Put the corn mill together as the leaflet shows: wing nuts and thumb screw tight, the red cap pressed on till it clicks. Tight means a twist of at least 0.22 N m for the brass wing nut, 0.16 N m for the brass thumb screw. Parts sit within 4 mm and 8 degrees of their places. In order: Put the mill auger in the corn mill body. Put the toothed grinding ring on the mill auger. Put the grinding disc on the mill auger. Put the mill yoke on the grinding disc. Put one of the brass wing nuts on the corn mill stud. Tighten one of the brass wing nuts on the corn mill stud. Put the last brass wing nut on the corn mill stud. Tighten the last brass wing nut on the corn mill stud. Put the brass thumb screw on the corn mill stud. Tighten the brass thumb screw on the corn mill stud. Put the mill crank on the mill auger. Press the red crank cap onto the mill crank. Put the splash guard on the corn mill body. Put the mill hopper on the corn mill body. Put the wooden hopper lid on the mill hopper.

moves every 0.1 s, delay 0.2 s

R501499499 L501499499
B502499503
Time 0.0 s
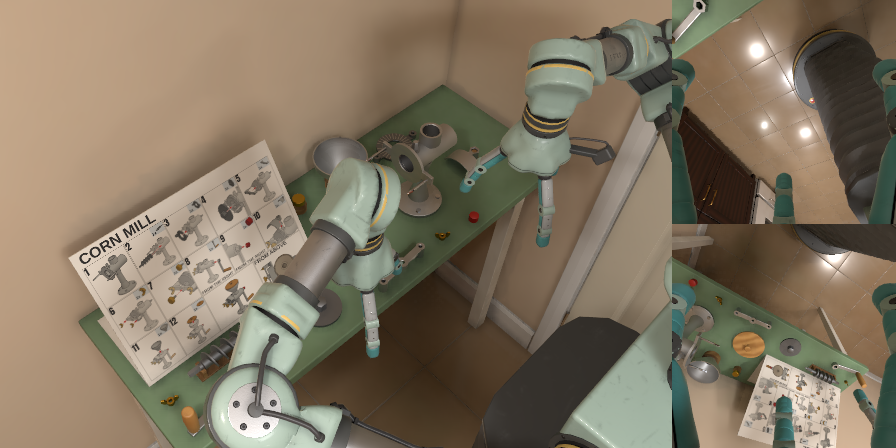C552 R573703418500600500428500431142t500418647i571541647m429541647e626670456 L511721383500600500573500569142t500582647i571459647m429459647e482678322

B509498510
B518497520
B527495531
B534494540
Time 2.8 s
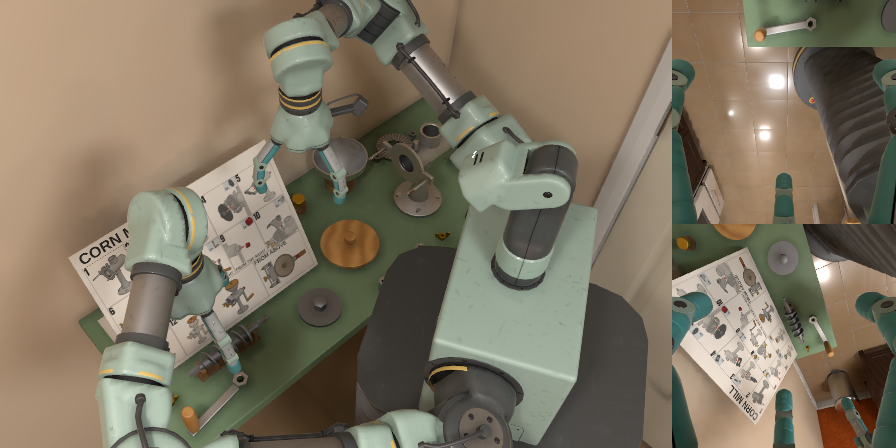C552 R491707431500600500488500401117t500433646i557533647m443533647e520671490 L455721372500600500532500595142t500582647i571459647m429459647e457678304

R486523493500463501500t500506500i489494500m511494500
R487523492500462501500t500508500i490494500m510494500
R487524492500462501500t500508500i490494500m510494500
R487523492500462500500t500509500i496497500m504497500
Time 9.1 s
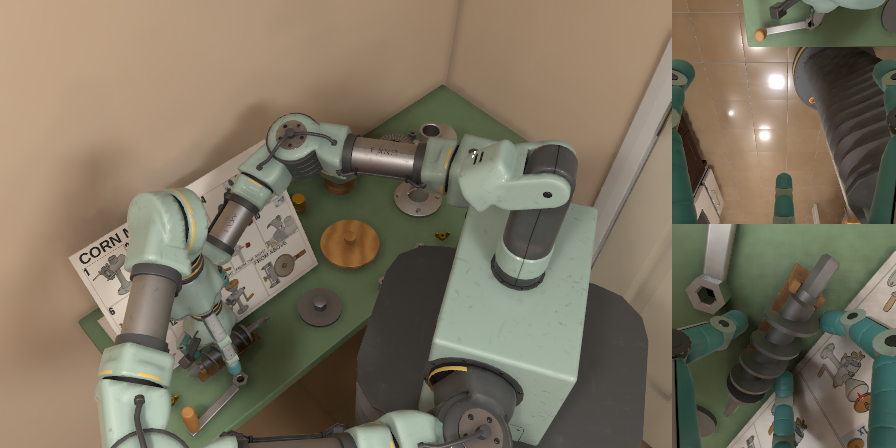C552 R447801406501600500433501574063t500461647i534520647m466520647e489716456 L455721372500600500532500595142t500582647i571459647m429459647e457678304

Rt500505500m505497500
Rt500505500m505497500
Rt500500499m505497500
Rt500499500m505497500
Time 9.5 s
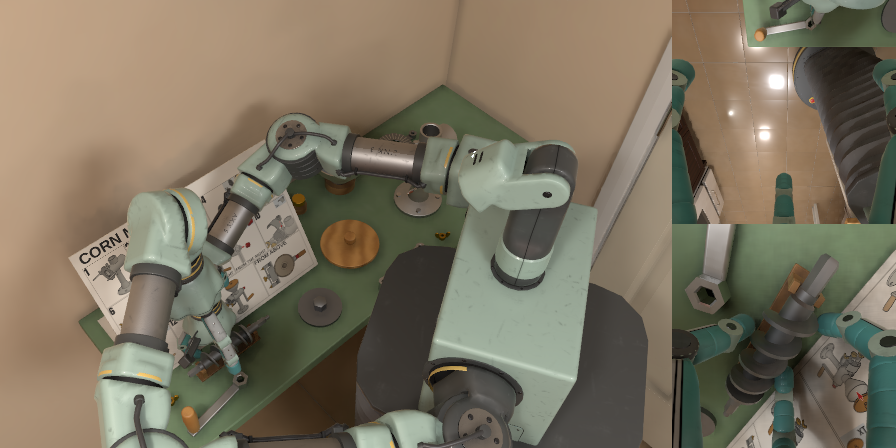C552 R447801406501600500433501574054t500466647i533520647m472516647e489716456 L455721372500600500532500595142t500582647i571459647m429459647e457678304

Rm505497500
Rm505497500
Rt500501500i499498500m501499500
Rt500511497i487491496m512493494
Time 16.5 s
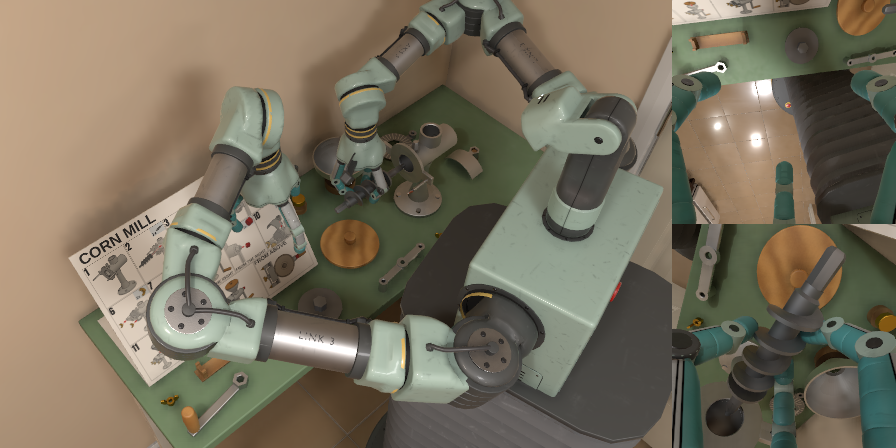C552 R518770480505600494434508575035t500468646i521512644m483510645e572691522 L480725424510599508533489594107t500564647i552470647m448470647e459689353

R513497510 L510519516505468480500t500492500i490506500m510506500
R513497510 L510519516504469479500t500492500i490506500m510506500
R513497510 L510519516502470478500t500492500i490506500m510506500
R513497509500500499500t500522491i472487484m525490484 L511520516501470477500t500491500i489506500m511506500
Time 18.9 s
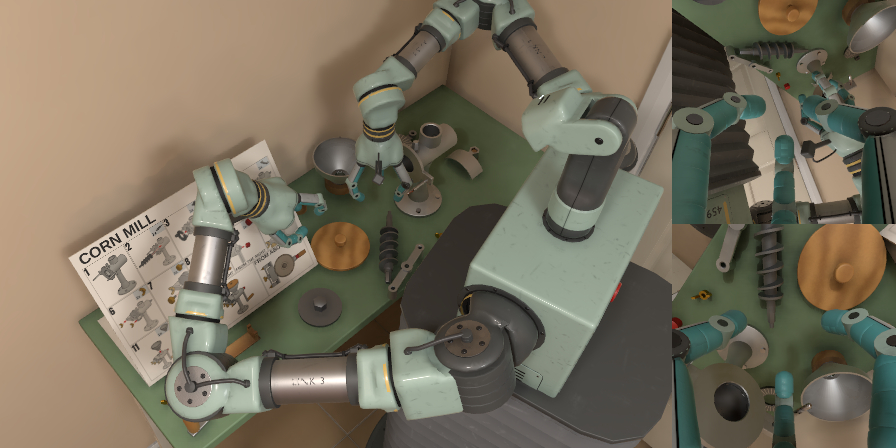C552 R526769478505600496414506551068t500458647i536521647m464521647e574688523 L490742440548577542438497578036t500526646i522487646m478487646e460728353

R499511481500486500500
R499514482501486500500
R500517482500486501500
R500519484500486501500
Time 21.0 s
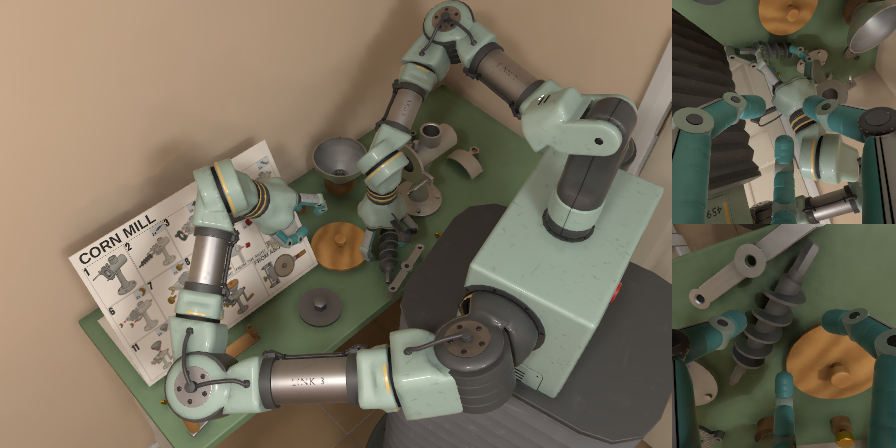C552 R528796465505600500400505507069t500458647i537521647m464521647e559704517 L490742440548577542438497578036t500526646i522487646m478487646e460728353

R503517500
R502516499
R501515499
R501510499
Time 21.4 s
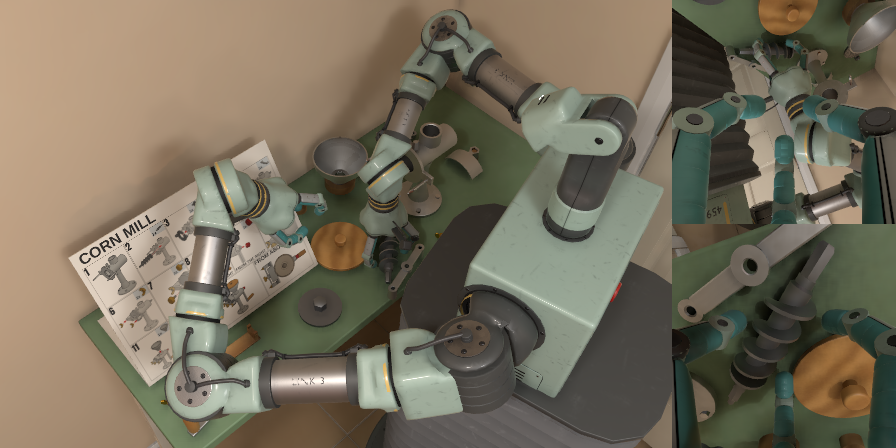C552 R529802465506600499400506507069t500458647i537521647m464521647e559709517 L490742440548577542438497578036t500526646i522487646m478487646e460728353

hold
hold
hold
hold
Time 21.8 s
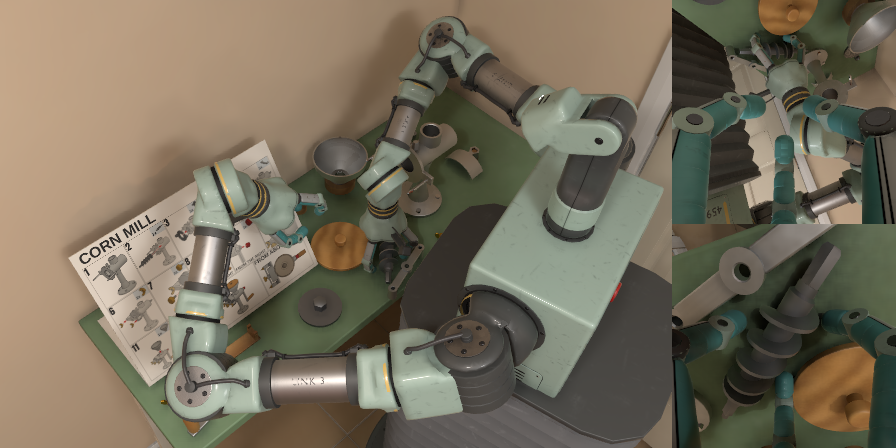C552 R529805465506600500400506507069t500458647i537521647m464521647e558711516 L490742440548577542438497578036t500526646i522487646m478487646e460728353

hold
Rt500505500i496498500m504497500
hold
Rt500505500i496497500m504497500
Rt500505500i496497500m505497500
Rt500501500i496497500m505497500
Rt500499500i495498500m505498500
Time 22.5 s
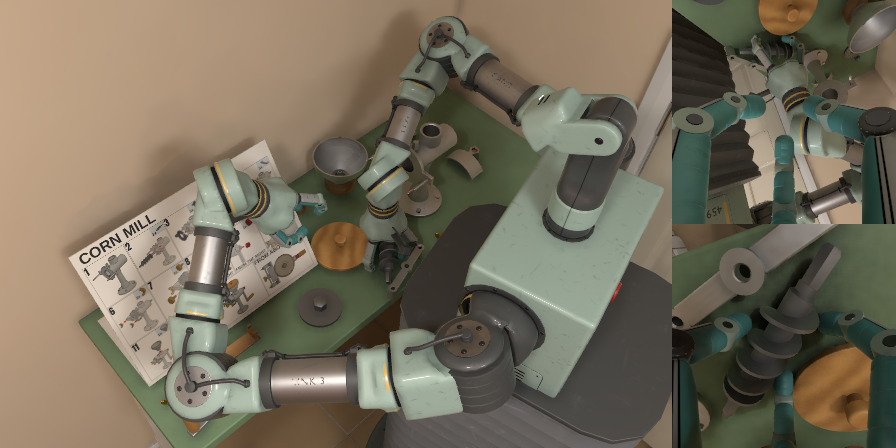C552 R529805465506600500400506507059t500463647i533519647m467518647e558711516 L490742440548577542438497578036t500526646i522487646m478487646e460728353

Ri495498500m505497500
R501499500i495498500m505497500
Ri496497500m505497500
Ri496497500m505497500
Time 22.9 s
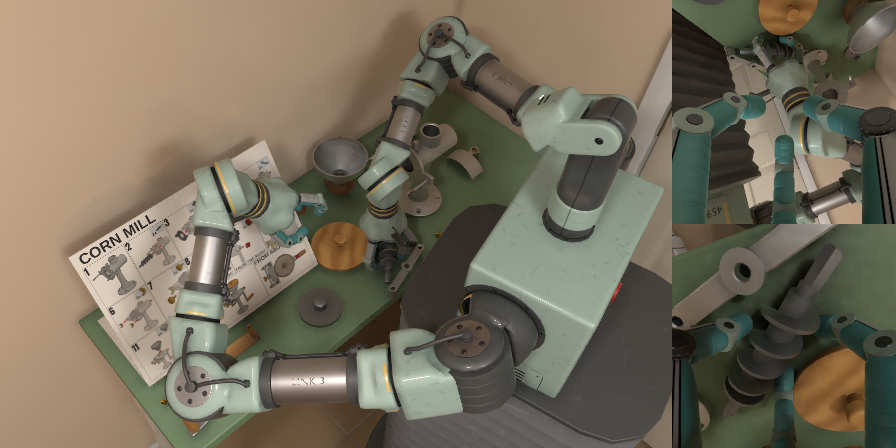C552 R529805465506600500400506507051t500462647i527516647m474515647e558711516 L490742440548577542438497578036t500526646i522487646m478487646e460728353

Ri496497500m505497500
Ri496498500m505497500
Ri495498500m505497500
Ri495498500m505497500
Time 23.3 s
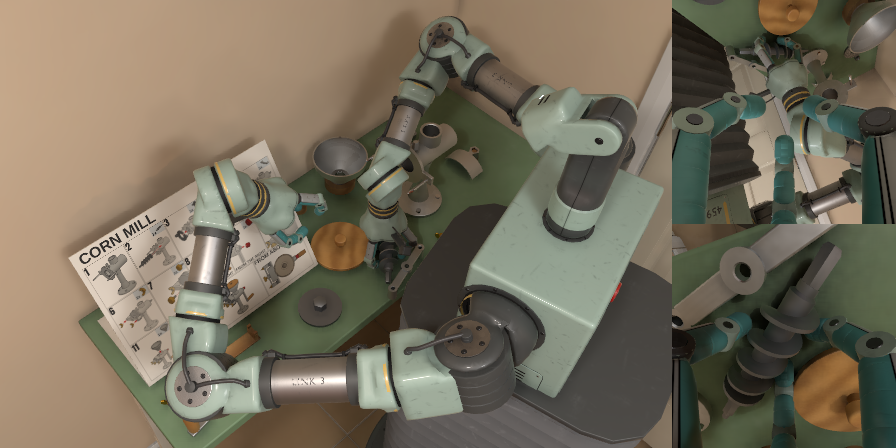C552 R529805465506600500400506507042t500462647i522513647m479512647e558711516 L490742440548577542438497578036t500526646i522487646m478487646e460728353

Ri495497500m505497500
Rt500507498i493496496m507496496
Rt500519494i480488488m521488487
Rt500529489i468482477m532482476
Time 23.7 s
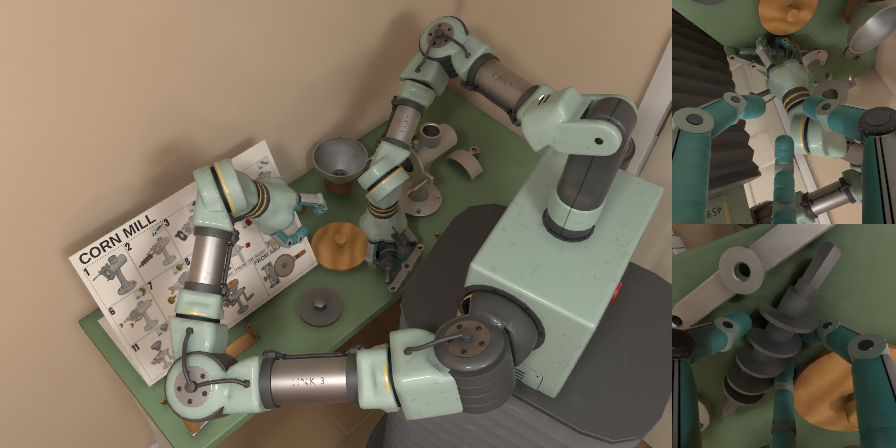C552 R529805465506600500400506507037t500463647i519511647m483509647e558711516 L490742440548577542438497578036t500526646i522487646m478487646e460728353

Rt500531487i466480474m534481473
Rt500532486i472479477m530481475
Rt500522490i478488484m524487480
hold
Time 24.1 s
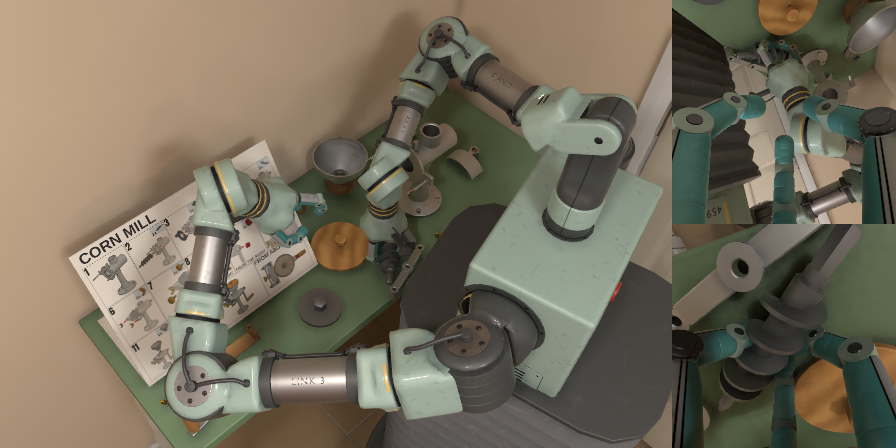C552 R529806465506600500400506507011t500474644i507504640m494503641e558711516 L490742440548577542438497578036t500526646i522487646m478487646e460728353

hold
R502497499i477486482m524486479
R503497499
R504497499
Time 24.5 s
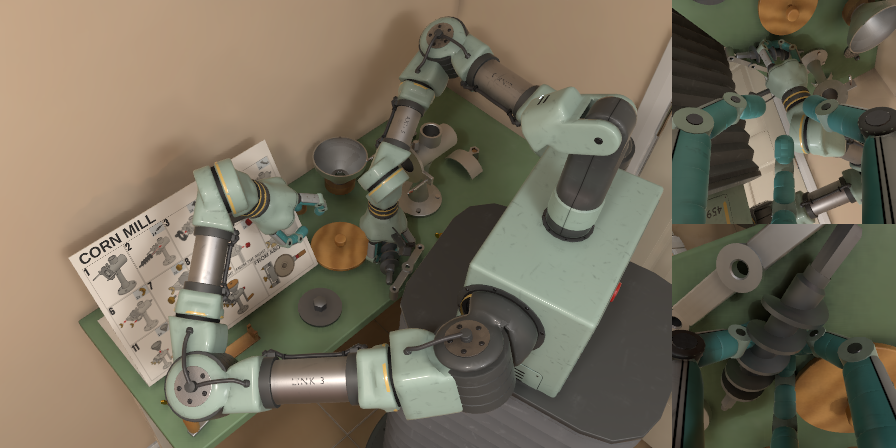C552 R529806465506600499400506507012t500474644i507505641m495504642e558711516 L490742440548577542438497578036t500526646i522487646m478487646e460728353

R504497500
hold
hold
hold
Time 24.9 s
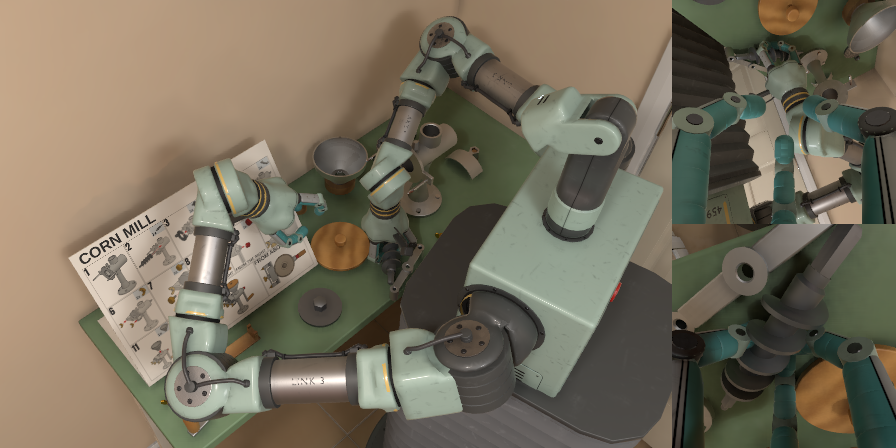C552 R530805465506600500400506508012t500474644i507504641m495504642e559711517 L490742440548577542438497578036t500526646i522487646m478487646e460728353

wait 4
R501497498
hold
hold
hold
R499496501
R497495502
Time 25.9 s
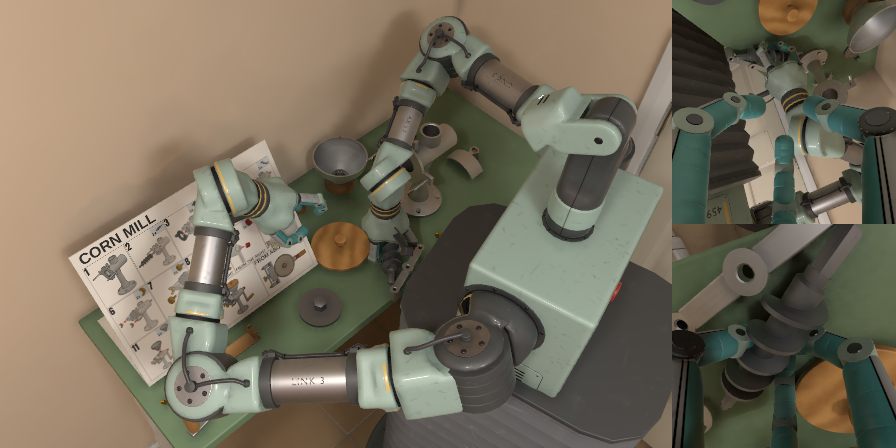C552 R530805464506600500400506507012t500474644i507504641m495504642e559711517 L490742440548577542438497578036t500526646i522487646m478487646e460728353

R496494503
R496493503i476487481m524487479
R495491503
R495489503
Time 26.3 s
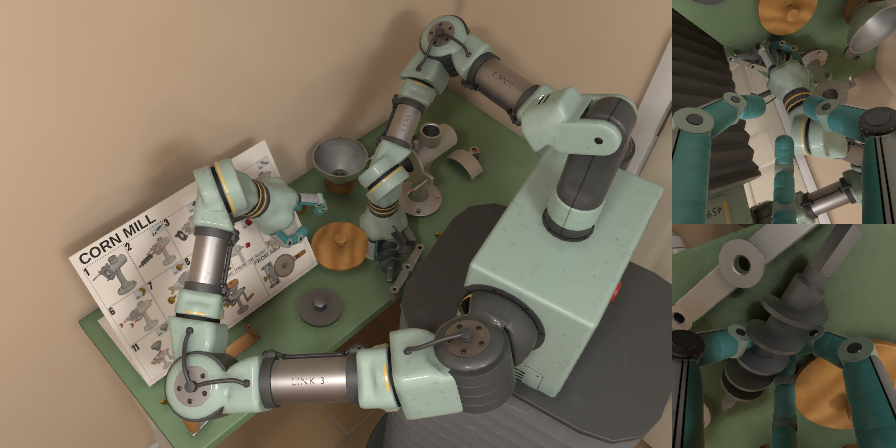C552 R529804465506600499400506507012t500474644i507504641m495504642e559710517 L490742440548577542438497578036t500526646i522487646m478487646e460728353

R495487503
R496488503
R497491502
R499494501
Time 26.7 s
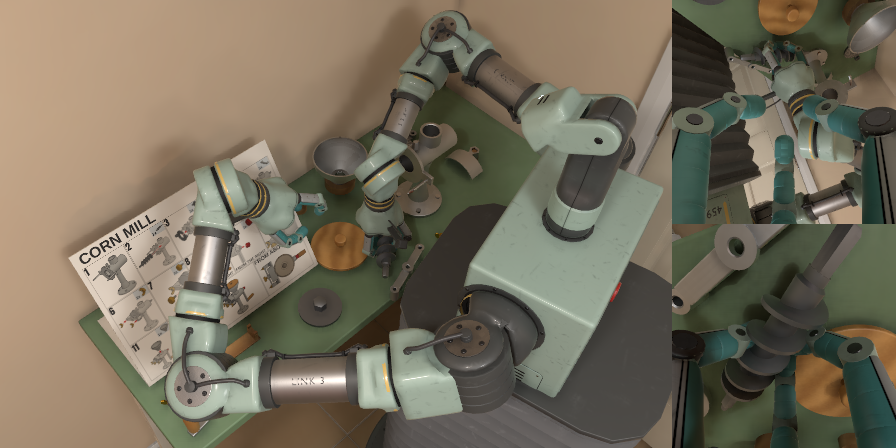C552 R527801467505600499400506507012t500474644i507505641m495504642e559708517 L490742440548577542438497578036t500526646i522487646m478487646e460728353

hold
hold
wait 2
Ri476487480m525488478
R501498499
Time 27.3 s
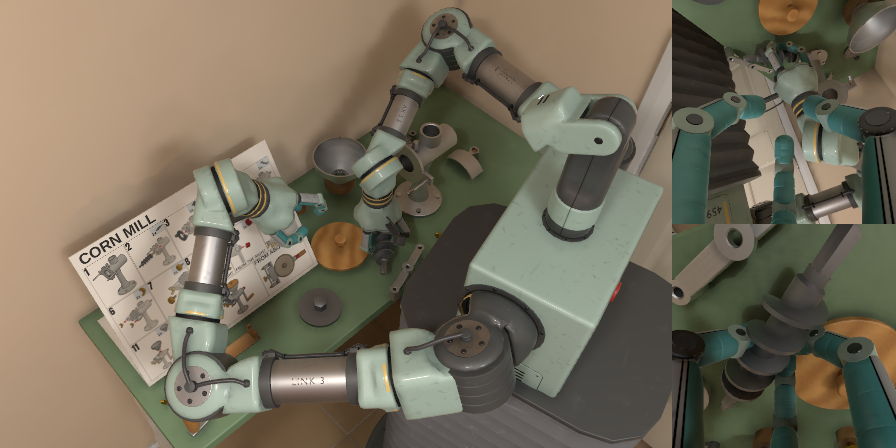C552 R526800467506600500400506507012t500475644i507505641m495505642e559707517 L490742440548577542438497578036t500526646i522487646m478487646e460728353

R501499499
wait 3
R495488500
R489479501
R485472503501503500500
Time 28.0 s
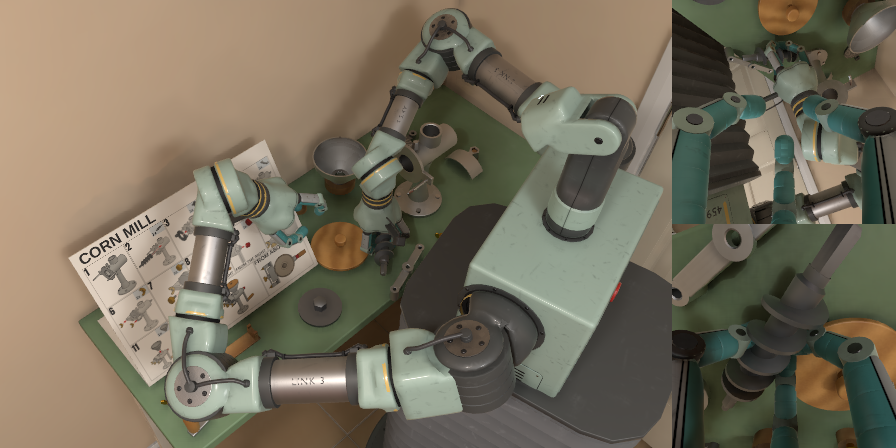C552 R526801467506600499400506507012t500475644i507505641m495505642e559707517 L490742440548577542438497578036t500526646i522487646m478487646e460728353

R487471505502508500500
R490471508504515501500
R492471510505521502500
R494471512506525503500
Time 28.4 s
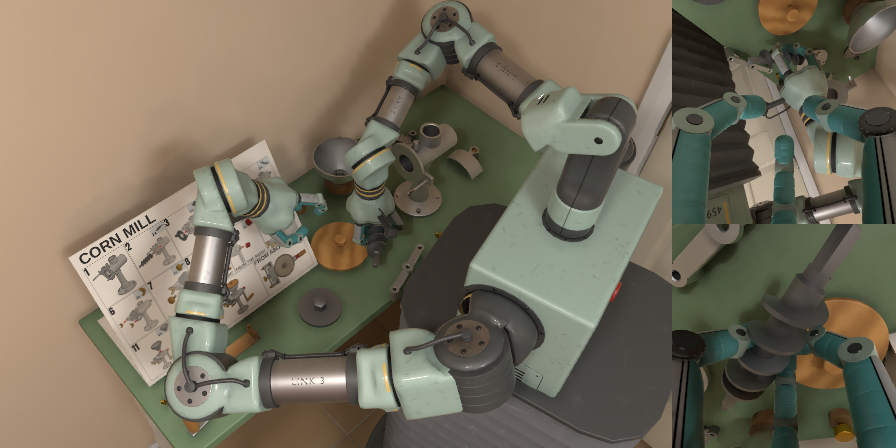C552 R521792468505600501401505513012t500475644i507505641m495505642e558700516 L490742440548577542438497578036t500526646i522487646m478487646e460728353

R494471513506527504500
R494471513505527504500t500520491
R495471513505527504500
R495472513505526504500
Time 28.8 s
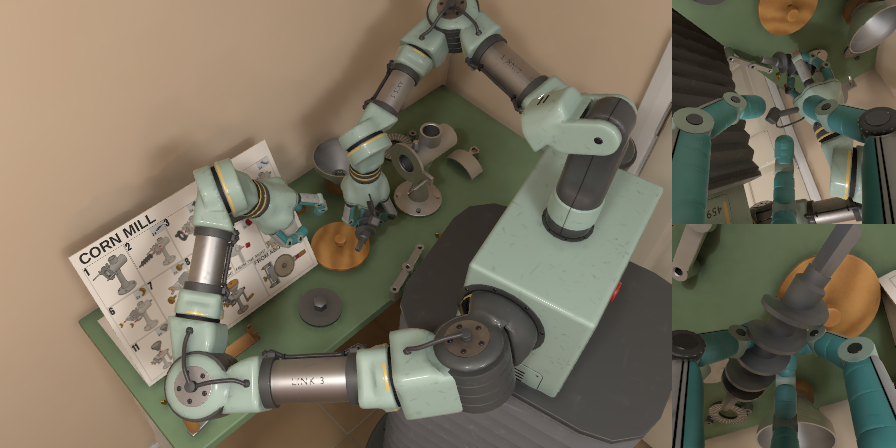C552 R518783473502600506409499542012t500475644i507505641m495505642e561694517 L490742440548577542438497578036t500526646i522487646m478487646e460728353

R495474512505524504500
R497479509504519504500
R498484506502513503500
hold
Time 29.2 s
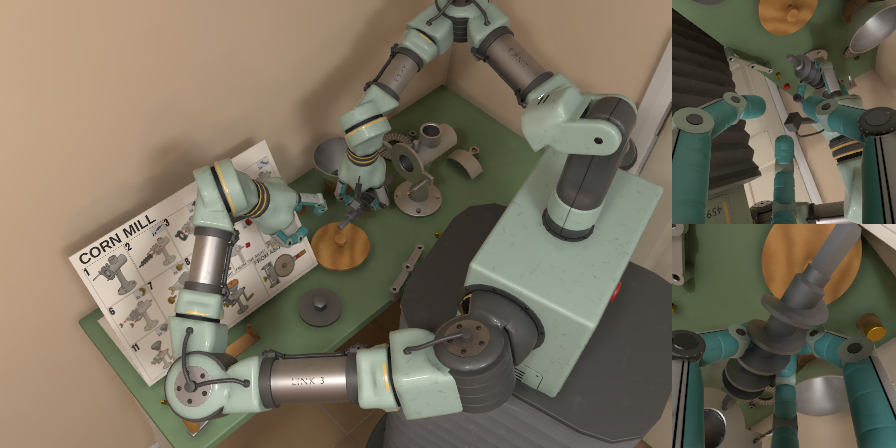C552 R516774478500599512427492568012t500474644i507505641m495505642e563689517 L490742440548577542438497578036t500526646i522487646m478487646e460728353

hold
hold
R505497503500501500500 L502501502499497496500
R509497507 L504504504499493492500
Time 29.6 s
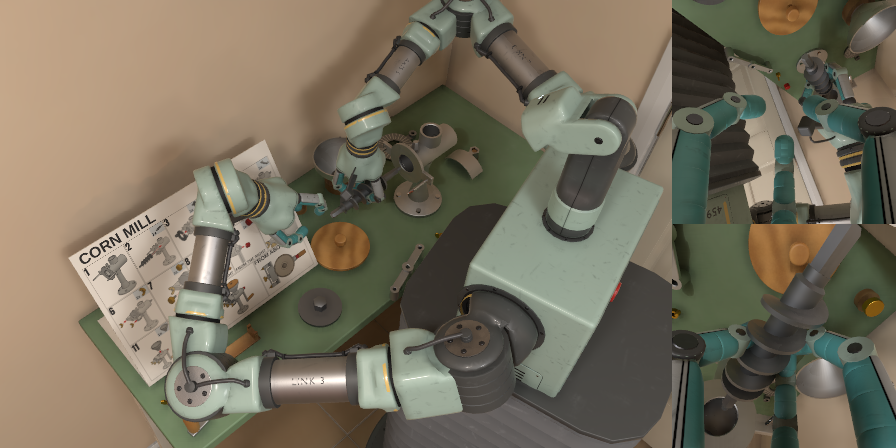C552 R516771479499599513433490574012t500474644i507505641m495505642e564688517 L490742440548577542438497578036t500526646i522487646m478487646e460728353

R513497511 L506509508498488487500
R514497512 L508512510497485482500
R515497512i475487479 L509515513495482477500
R515498511 L510517515494480473500
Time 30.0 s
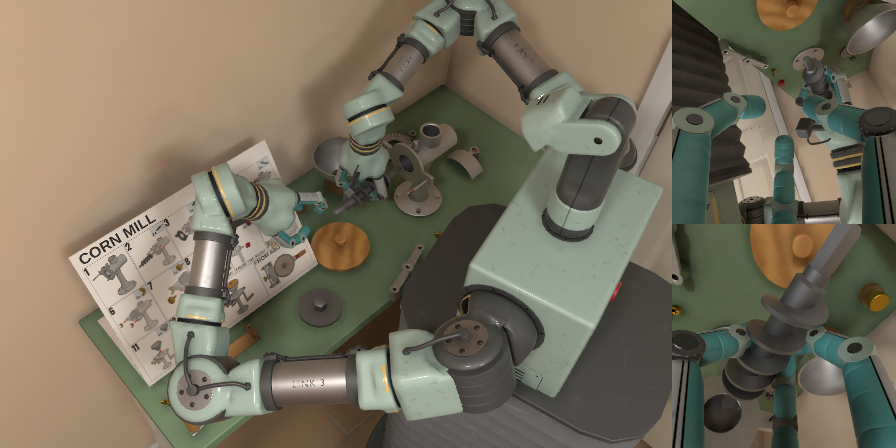C552 R518771482499599513434490574012t500474644i507505641m495505642e568688520 L491744442552573545431505572036t500526646i522487646m478487646e461735353

R515498511 L510519516493480472500
R514498511 L511519516492481471500
R514497511 L511519516491483470500
R513497510 L511519516491484469500
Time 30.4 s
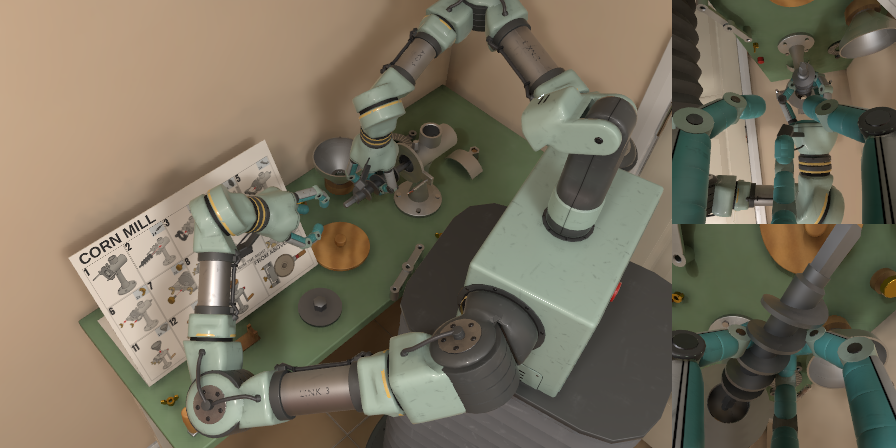C552 R523771486499599513434490574012t500474644i507505641m495505642e574688523 L494750447562558553422535552036t500526646i522487646m478487646e467749354

R509497507 L511519516491486468500
L511519516490487468500
L511519516489489468500e528535512
R501497498 L510519516489490468500
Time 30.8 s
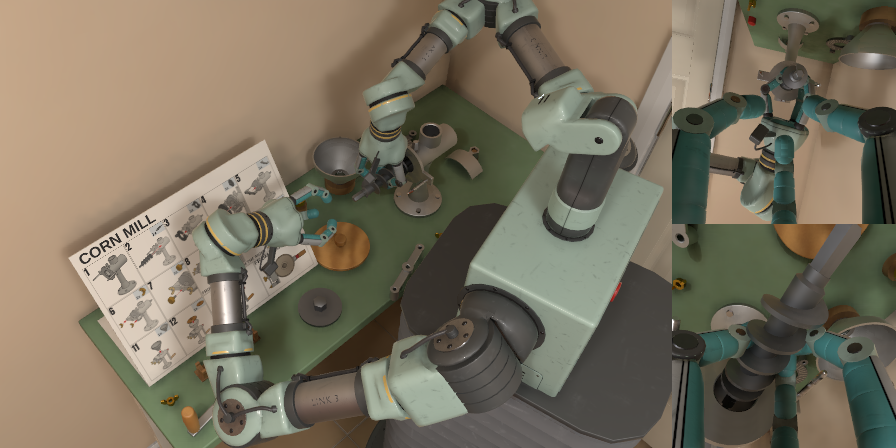C552 R527771490499599513434490574012t500474644i507505641m495505642e578688524 L498757454570539560434568532036t500526646i522487646m478487646e475762356

L511519515489492467500
L511519515489493467500
L510517514489495470500
L508515512491497474500
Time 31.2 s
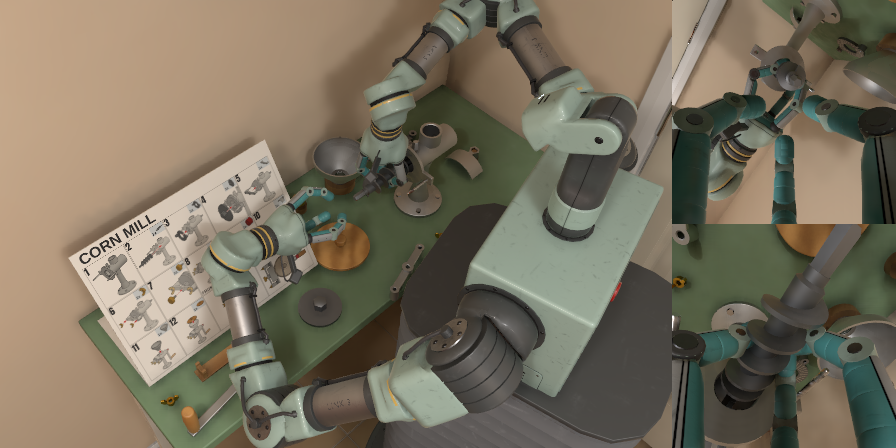C552 R527771490499599513434490574012t500474644i507505641m495505642e578688524 L502764460574519564464592514036t500526646i522487646m478487646e486773360

L506510509493498482500
L505506505496499488500
L503503503497500492500
L503502502498500494500
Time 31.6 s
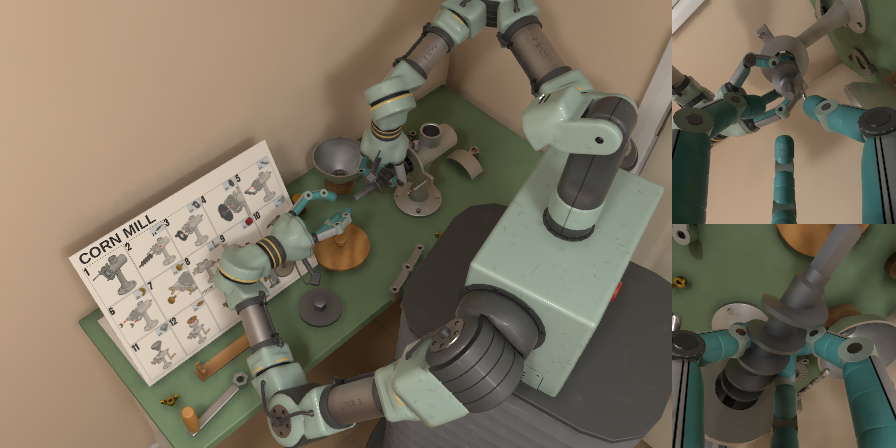C552 R527771490499599513434490574012t500474644i507505641m495505642e578688524 L505769464575504566493600502036t500526646i522487646m478487646e492778363

Rt501519491
hold
hold
L501499498500500500500
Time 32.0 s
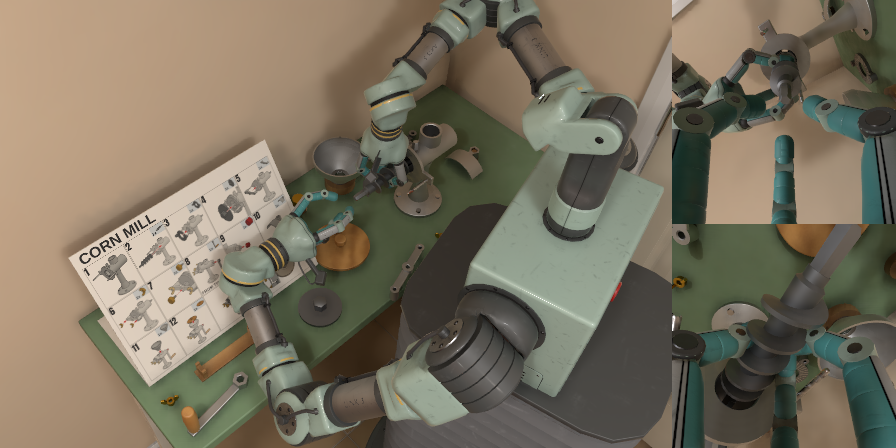C552 R527771490499599513434490574012t500474644i507504641m495505642e578688524 L505770465575500566500600500036t500526646i522487646m478487646e493779364

hold
L501498498
L501497497
hold
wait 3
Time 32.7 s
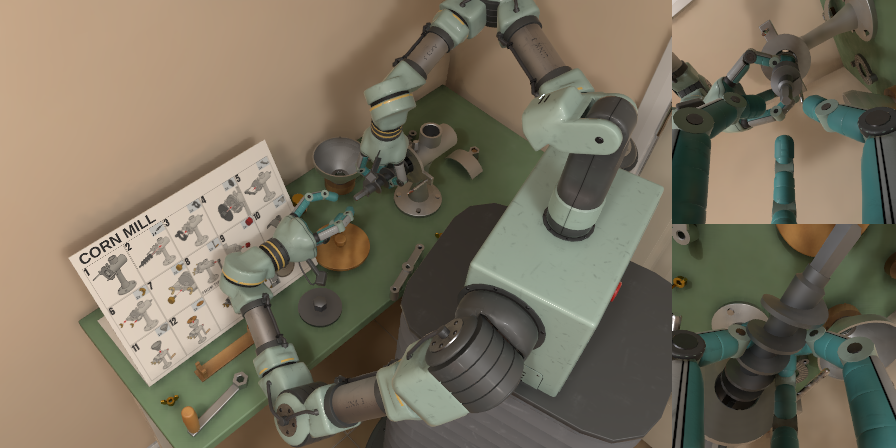C552 R527771490499599513434490574012t500474644i507504641m495505642e578688524 L506769465575500566500600500036t500526646i522487646m478487646e493779363

R502497500 L502499500
R503497502500500499500 L504499501
R505497503 L505499503
R505498503499500499500 L506499504
R505498502 L506499504
R504498501 L506499504
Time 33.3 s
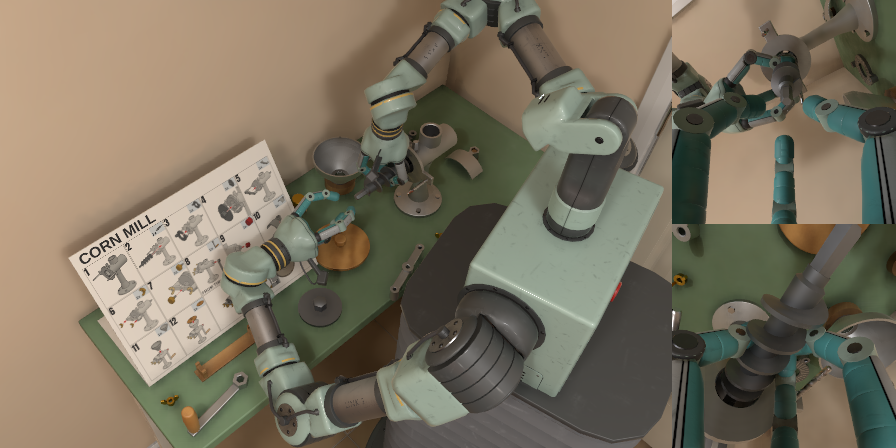C552 R528771491500599513434490574012t500474644i507504641m495505642e580688525 L507770466575500566500600500036t500526646i522487646m478487646e493779364

R504497501 L505499503
R504497501 L505499503
R503497501t501519492i474487478m525488479 L504499502
R502497500
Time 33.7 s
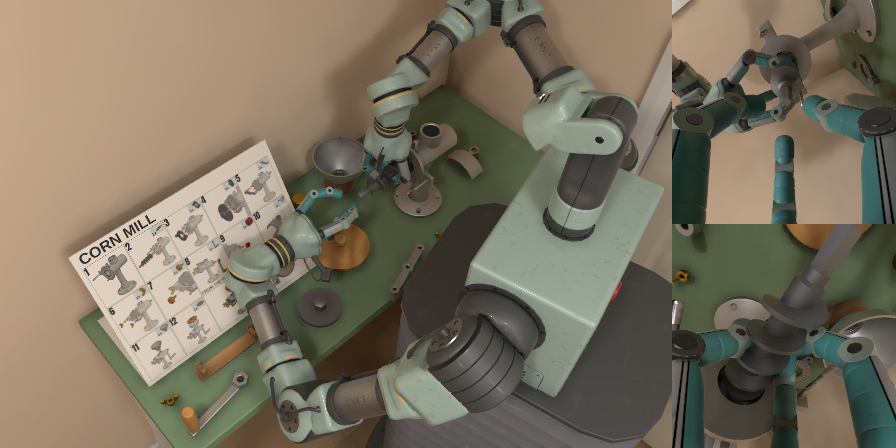C552 R529771492500599512434491574012t500474644i507504641m495505642e581688525 L508770468575500566500600500036t500526646i522487646m478487646e494780366

hold
hold
hold
hold
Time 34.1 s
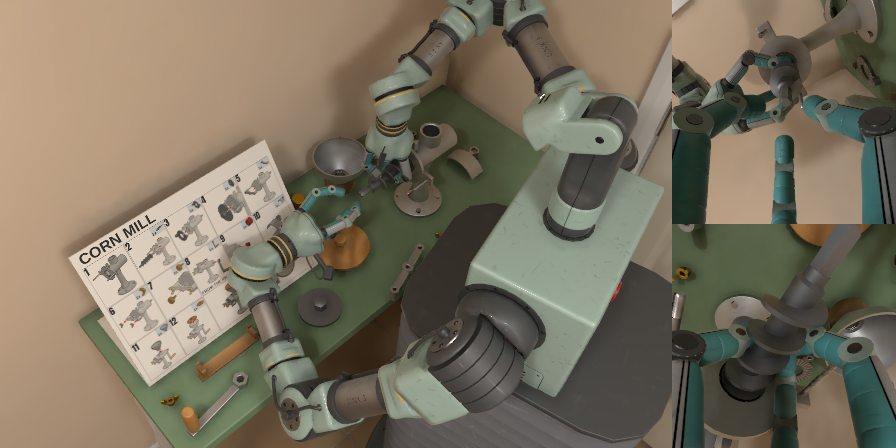C552 R530771493500599512434491574012t500474644i507505640m495505642e582688526 L509770468575500566500600500036t500526646i522487646m478487646e494780366

hold
L500498499
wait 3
L505499503496500496500
L510499507492499492500
L513499510490499490500
L513498510492499492500e509504512
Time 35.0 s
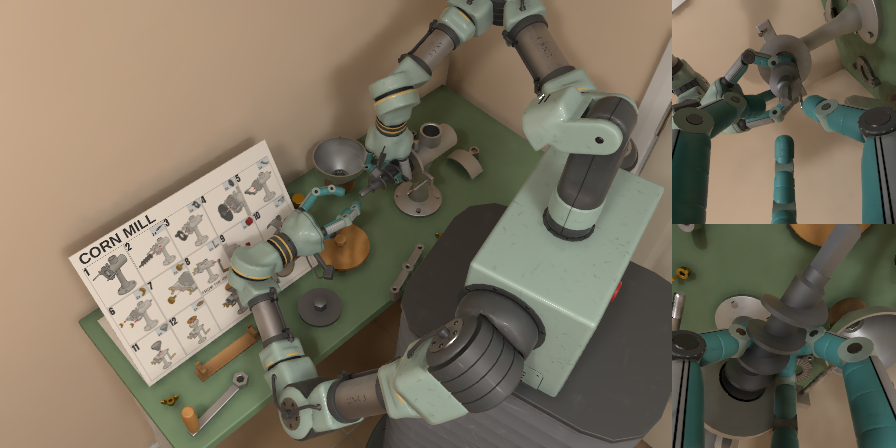C552 R530771492500599512434491574012t500474644i507505640m495505642e582688526 L510770470575500566504600495036t500526646i522487646m478487646e495780367

L512498510495500495500
L512498509
L512498509
L511499508
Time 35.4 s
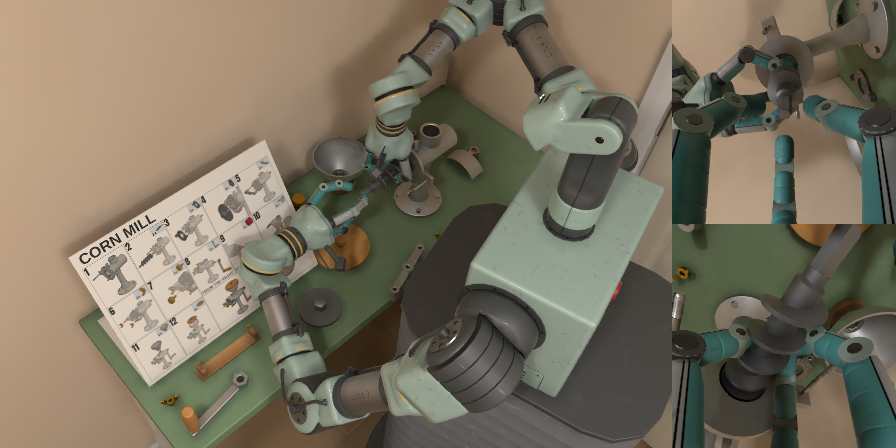C552 R530771493500599512434491574012t500474644i507505640m495505642e582688525 L514770474575500567512599488036t500526646i522487646m478487646e498781370

L508499505
hold
L501498499
hold
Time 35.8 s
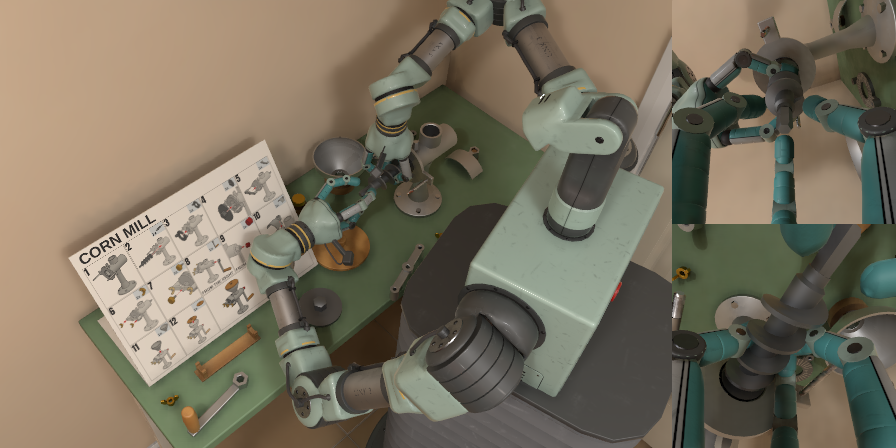C552 R530771493500599512434491574012t500474644i507505640m495505642e582688525 L517770476575500567512599488036t500526646i522487646m478487646e500782372

hold
Lt500495500i496502500m504502500
hold
Lt500495500i496502500m504502500
Lt500495500i496502500m504502500
Lt500495500i496502500m504502500
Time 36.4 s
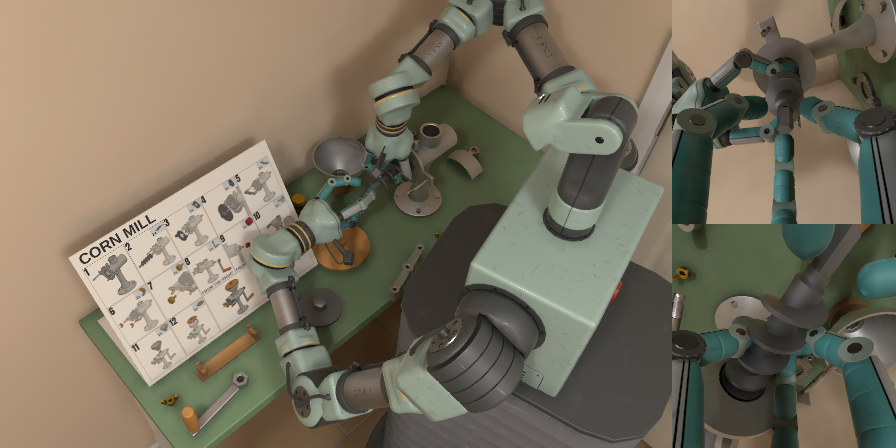C552 R530771493500599512434491574012t500474644i507505640m495505642e582688525 L517770476575500567511599488028t500522646i519489646m481489646e499782372

Lt500495500i496502500m504502500
Lt500495500i496502500m504502500
Lt500495500i496502500m504502500
Lt500495500i496502500m504502500
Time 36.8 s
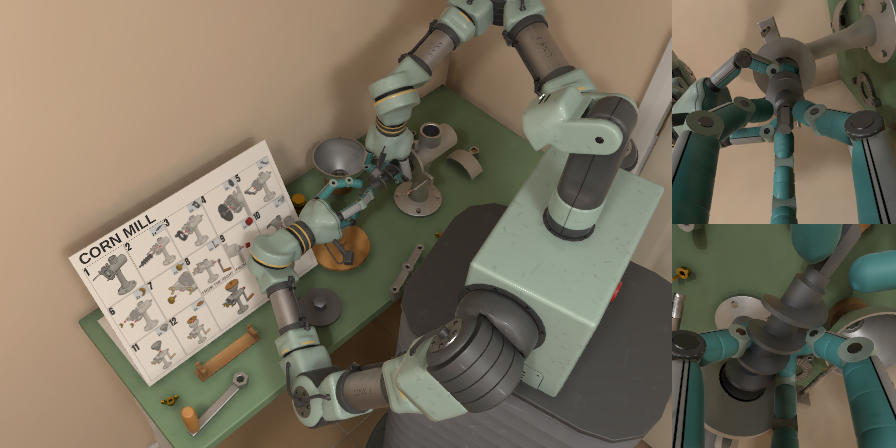C552 R530771493500599512434491574012t500474644i507505640m495505642e582688525 L517770476575500567511599488018t500516646i515491646m485491646e499782372

Lt500501500i496502500m504502500
Lt500502500i496503500m504502500
Rt501518492i474488478m525489479 Lt500498499i499501499m501501499
Lt500491496i492504495m508504495
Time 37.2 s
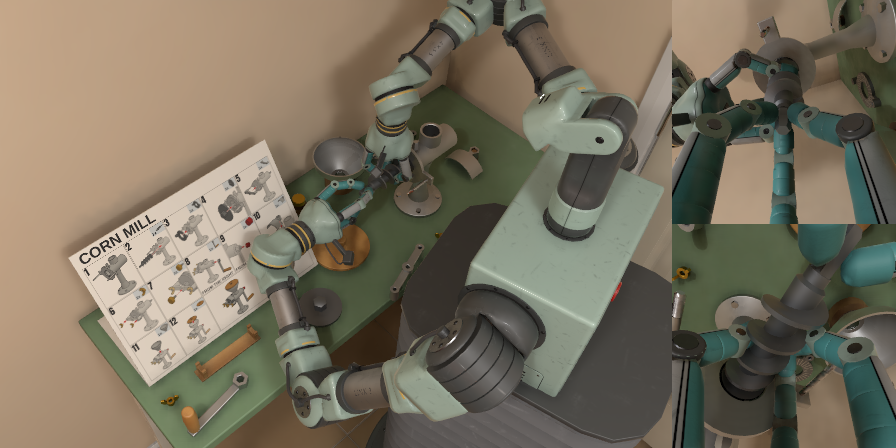C552 R530771493500599512434491574012t500474644i507505640m495505642e582688526 L517770476575500567511599488010t500513647i511493647m489493647e499782372

Lt500486494i486508491m515508491
Lt500484492i482510488m519511488
hold
hold
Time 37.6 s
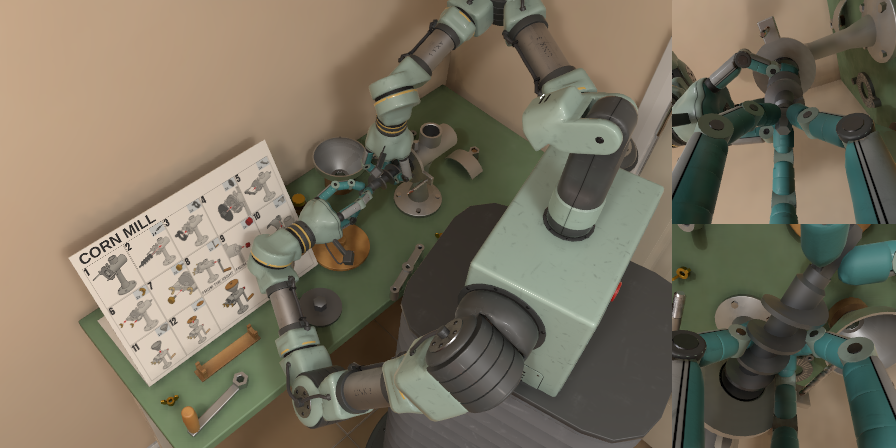C552 R530771492500599512434491574012t500474644i507505640m495505642e582688525 L517770476575500567511599488006t500511646i510494646m490494646e499782372

hold
R501499499501500499500t500509497i486493491m514494491
R501499498t500499500i499500500m501500500
R501499498502500498500t500499500i501501500m499501500
Rt500498500i502501500m498501500
R501499498502500498500t500497500i502501500m497502500
R501499498502500498500t500491500i512506502m488507501
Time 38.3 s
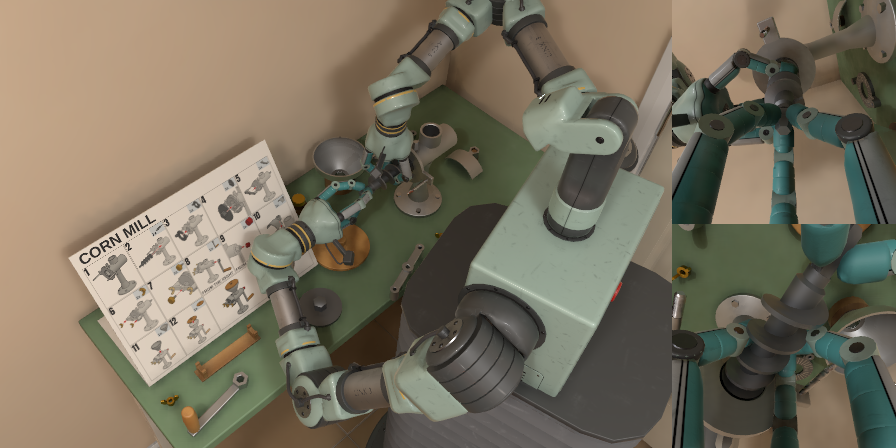C552 R530771492502599514434491574016t500472645i509506641m493506643e580687525 L517770476575500567511599488006t500511646i510494646m490494646e499782372

R500499497503500497500t500481501i527514504m475514503
R500499497503500497500t500485502i531516504m472514503
R501499497504500496500t500493501i519510503m472512502 Lm518509488
R503499499504500496500t500502500i505503501m475509500
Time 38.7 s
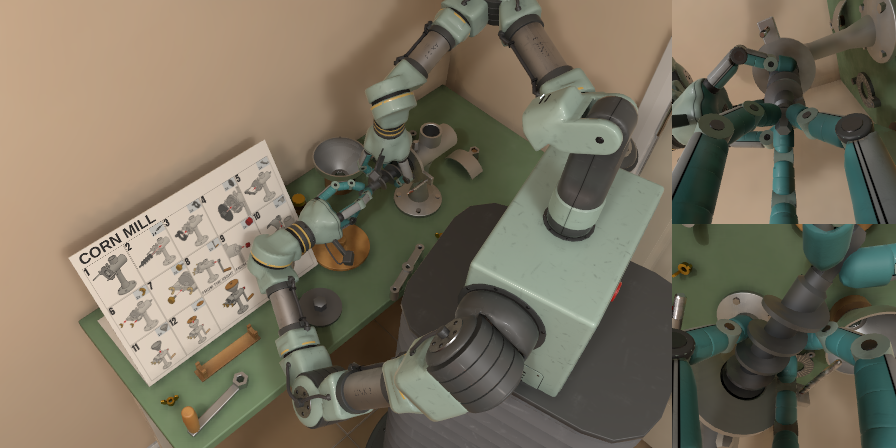C552 R530771492504599516433491574049t500458646i526515645m481515645e577686523 L517770476574500567511599488006t500511646i510494646m490494646e499782372

R504499500504501495500t500504500m478507500
R504499500504501496500m479505499
R504498500503502496500m479504500
Rm479504500
